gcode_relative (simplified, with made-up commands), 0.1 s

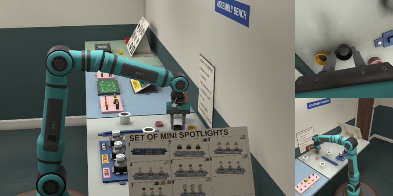R 676 -47 26, 0 0 -100, -97 25 0, 42. Base. Camera 118 -1952 858, 20 92 -33, 98 -21 -1

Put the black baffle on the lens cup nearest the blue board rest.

G91 G1 X-11.6 Y-3.9 Z17.8 A0.1 B0.3 C-3.1 S33.8
